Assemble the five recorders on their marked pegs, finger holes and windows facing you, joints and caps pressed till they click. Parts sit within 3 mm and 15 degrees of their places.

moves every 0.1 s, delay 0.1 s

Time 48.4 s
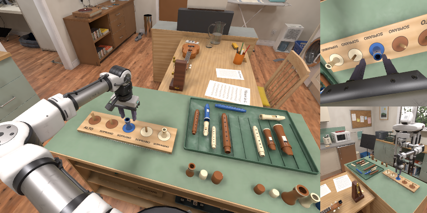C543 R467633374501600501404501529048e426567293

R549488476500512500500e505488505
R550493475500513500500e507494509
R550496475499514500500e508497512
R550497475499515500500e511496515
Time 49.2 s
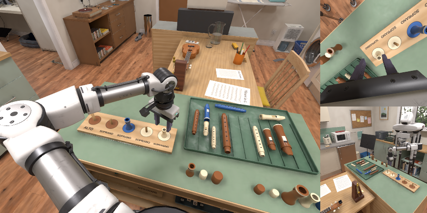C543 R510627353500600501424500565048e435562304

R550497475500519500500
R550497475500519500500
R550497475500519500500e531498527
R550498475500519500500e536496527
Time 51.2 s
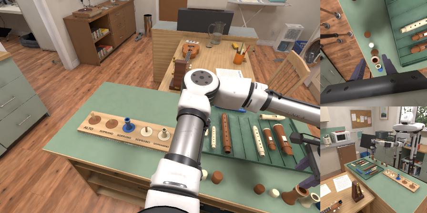C543 R617625300500600499538500592048e534563331

R511519495500503499500
R504513499
R500507500
R499503500
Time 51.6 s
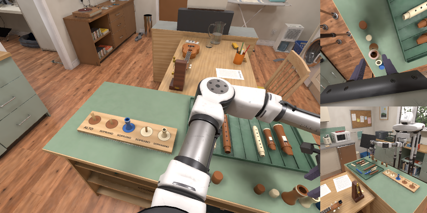C543 R622632298500600500542500591048e537567330

hold
R500500500
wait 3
R500505500
R500510500
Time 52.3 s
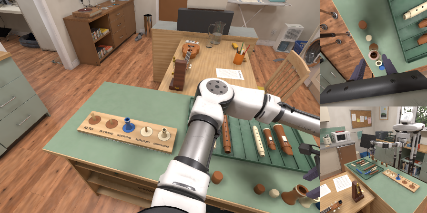C543 R621632298501600500542500591048e537568330

R501515500e501504500
R501518501
R500518501
R499517500
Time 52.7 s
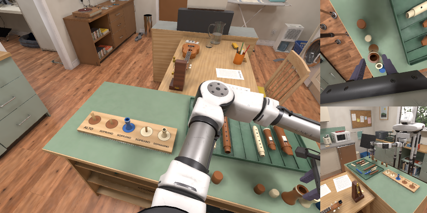C543 R622639299501600500542500591048e537570331

R500513500
R500508500
hold
hold
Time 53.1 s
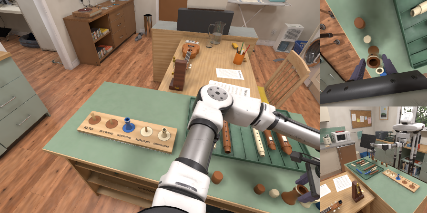C543 R621644298501600500542500591048e537573331

R500500500500500500460
R500500500500500500460
R500500500500500500460
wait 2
R500500500500500500465
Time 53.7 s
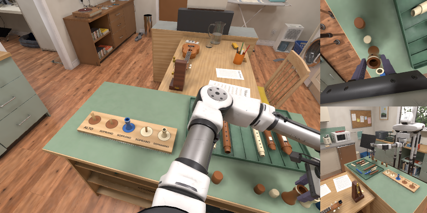C543 R621644298501600500541500591034e537573331

hold
hold
R500491500
R499481500
R495470502500499500500e494482501
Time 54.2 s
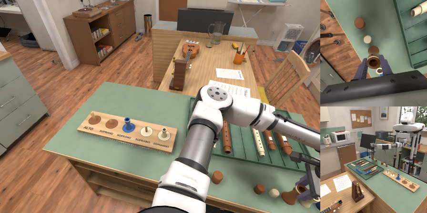C543 R621641298501600500541500591034e537571331

R489464505500497500500e487479503
R476465511500495500500e473480507
R464472517500493500500e460483510
R456480520500492500500e453487510
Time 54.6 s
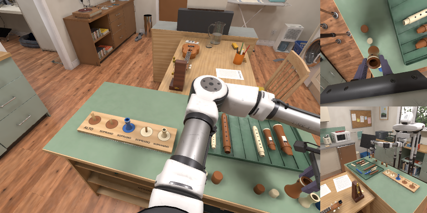C543 R612626303501600500535500594034e526563333

R452486521499491501500e450490508
R451492522499491501500e446494506
R451495522500490500500e445497503
R450497522500489500500e445497499
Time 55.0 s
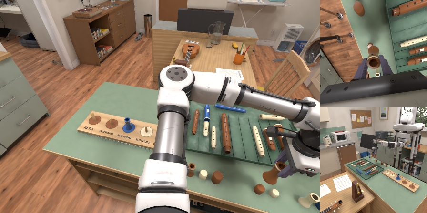C543 R594622311501600499524500597034e503560336

R451496522500489501500e445498496
R451497522500488501500e446498492
R451497522500487501500e446497488
R451497523500487500500e445497484
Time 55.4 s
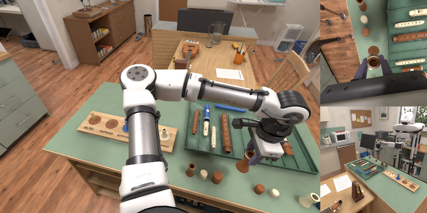C543 R572621320501600500507500600034e479559332

R451496522500487500500
R451497522500487501500
R451497522500486501500e453499476
R450497522500486500500e456500473
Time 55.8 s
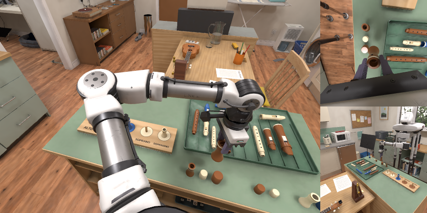C543 R551619329501600500487500599034e458559323

R450496522500486500500e458501471
R451497523500486500500e461501470
R451497523500485501500e467500471
R451497522500485501500e470501471
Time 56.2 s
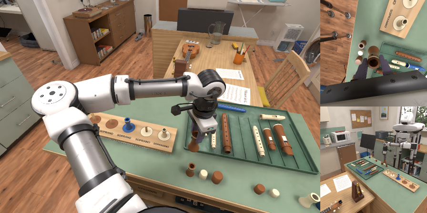C543 R527618340501600500464500593034e441560310

R451497522500486500500e473501471
R451496522500486500500e476501472
R451496522500485501500e480502475
R451497522500485501500e483502477
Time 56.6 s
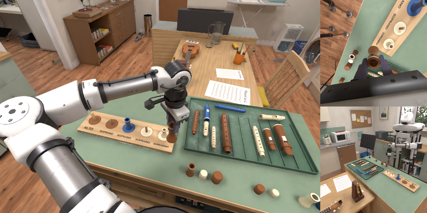C543 R508616348501600500447501585034e431561298

R451497523500486500500e486498478
R451497522500486500500
R451496522500486501500
R451496522500486501500
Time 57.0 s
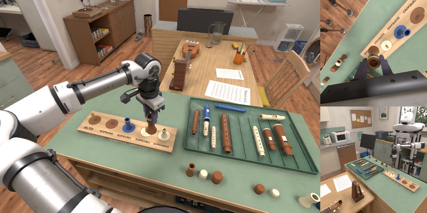C543 R487615357501600500430501572034e425561290

R451497523501487500500e494500489
R451497522501487500500e496499492
R451496522500487501500e498500496
R451497522500488501500e500498499
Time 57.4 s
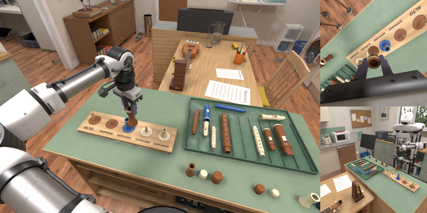C543 R463613368501600500416501554034e424561286

R451497523500489500500
R451496523501489500500
R451497522501489501500
R451498522500490501500e506500510
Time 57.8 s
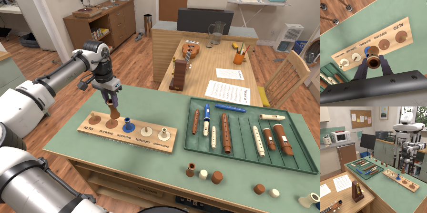C543 R442612377501600501408501540034e424562288

R451499523500491500500e509499515
R452502523501492500500e510503519
R454506522501493501500e512506521
R464513517500494501500e512508519
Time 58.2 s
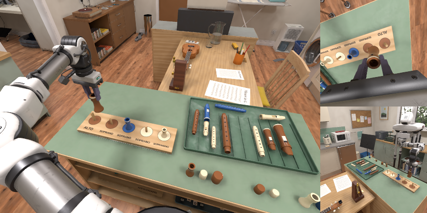C543 R423613385502600501404501529034e429564296

R476518512500496501500
R488517507
R496512503
R501507500
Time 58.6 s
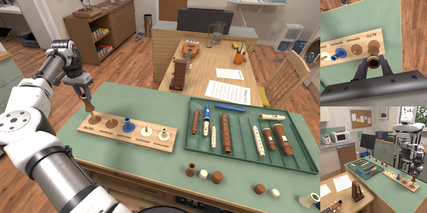C543 R414619389501600500403501525034e431567300

R501503500
hold
hold
hold
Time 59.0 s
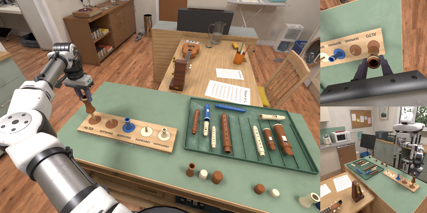C543 R414620389501600501403500525034e431567300

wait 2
R500504500
R500507499500501500500
R500509499
R500508500
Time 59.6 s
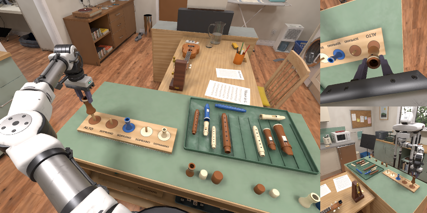C543 R414623389501600501403500526034e430569299

R500509500
R500509500
hold
hold
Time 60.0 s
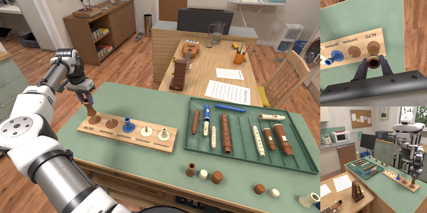C543 R414626389501600501403500525034e430571299

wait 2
R500500500
R500504500
R500511500
R500517500
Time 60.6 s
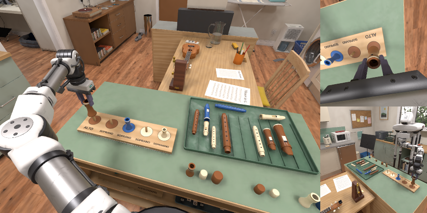C543 R414628389501600501403500525034e430572299

R500519500
R500518500e500505500
R500518500
R500514500
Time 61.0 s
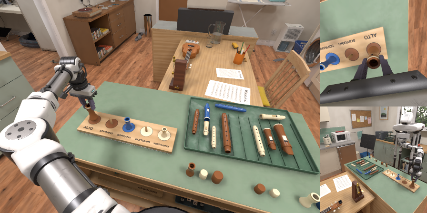C543 R414635389500600501403500525034e430574299

R500509500
hold
hold
R500500500
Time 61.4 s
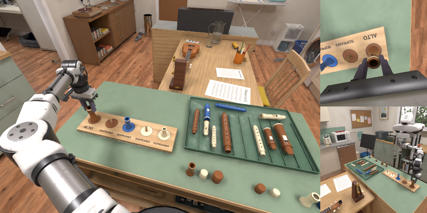C543 R414637389500600501403500525034e430575299

hold
hold
R500500500500500500519
hold
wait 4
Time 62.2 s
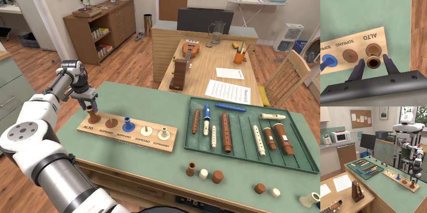C543 R414637389500600501403500525053e430575299

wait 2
R500491500
R502481499500500500486
R510473494500502500500
R519471489500506500500
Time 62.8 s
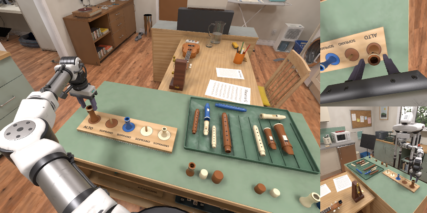C543 R416630388500600501404500527053e429572298

R531477481500511500500e487485477
R541485476500515499500e486488474
R546493473500518499500e487492475
R547497473499521499500e490496479
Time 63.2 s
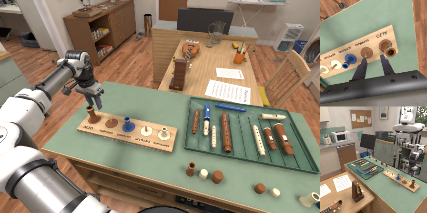C543 R432623379501600501411500546039e424567288

R548500473499523500500e492499483
R548502473500525500500e494499487
R548502472500526499500e495500489
R547502472499527499500e497500493
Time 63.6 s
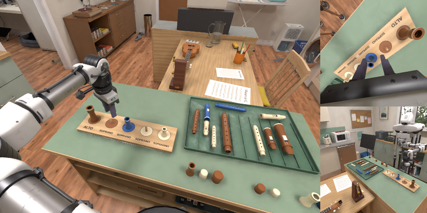C543 R455623366501600501436499577039e421566282

R547502473499528499500e499502498
R547503474500529500500e500501500
R547502473500529500500e501503503
R546502473499529499500e503502507
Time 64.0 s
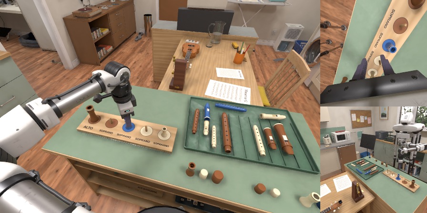C543 R472624356500600501469499595039e421566281

R546502474499528499500e504503510
R546502474500528500500e505502512
R547502473500528500500e507500515
R547501473500528499500e511499519
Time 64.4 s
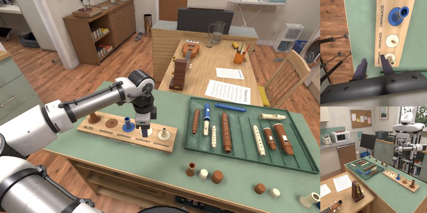C543 R492625345500600501510499599039e423566286

R547501473499527499500
R547502473499525500500
R547504473500523500500
R547505473500522500500e522500532
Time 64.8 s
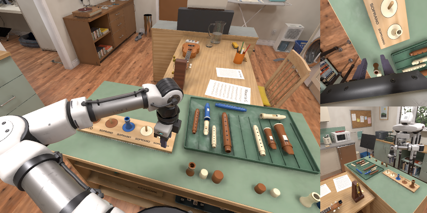C543 R515626332501600501550499587039e429567298

R546509473500520500500e526501534
R543513474500517500500e529504534
R533519481499513499500e524508526
R521522488499508499500e516512517
